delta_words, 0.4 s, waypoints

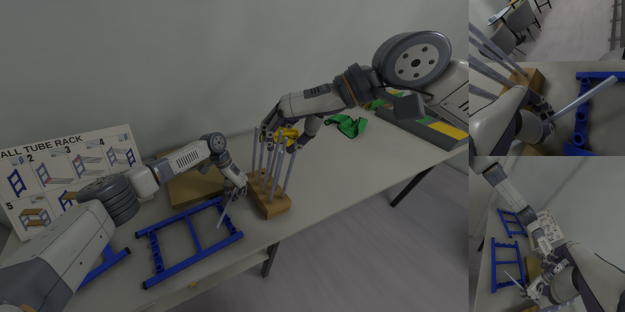R 97 244 310, -20 98 9, -96 -22 18, 26, tips 15 26 124, 24 67 126, 6 68 125, -10 41 66, -22 39 59. L -6 585 435, -14 99 -5, -93 -11 34, 6, tips 15 -35 124, 24 -55 125, 5 -56 125, -10 -41 57, -21 -40 52. Base. Camera 633, 0 66 75, 100 0 0

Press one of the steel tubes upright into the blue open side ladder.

R right 0 open 1t500500500i500500500m499500500r500500499l500500499 L left 1 up 49 near 1 tipnear 4 ccw 4 tipright 3 close 6t502484494i498508497m500508496r499498499l500498498 B500500500
